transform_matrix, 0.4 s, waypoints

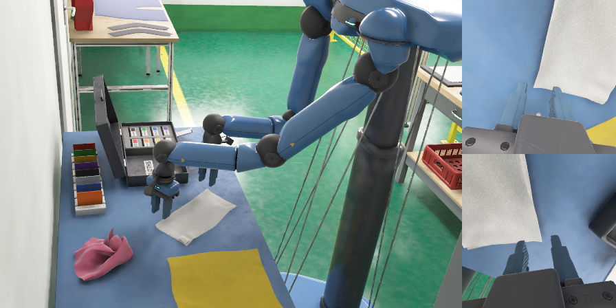R 427 -152 58, 4 -4 -100, 68 -73 5, 34. L 609 15 59, 4 -4 -100, -68 73 -6, 34. Base. Camera 792 1426 1102, -23 -83 -50, -97 23 8
right matrix: 0.733 0.679 0.038 0.427 0.681 -0.732 -0.040 -0.152 0.001 0.055 -0.999 0.058; gripper: 0.034
left matrix: -0.729 -0.684 0.040 0.609 -0.685 0.728 -0.040 0.015 -0.002 -0.056 -0.998 0.059; gripper: 0.034
base: 0.000 0.000 0.000

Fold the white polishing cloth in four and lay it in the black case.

right matrix: 0.334 0.942 0.028 0.464 0.942 -0.335 0.033 -0.141 0.041 0.016 -0.999 0.076
left matrix: -0.329 -0.944 0.014 0.537 -0.943 0.328 -0.051 0.043 0.044 -0.030 -0.999 0.077
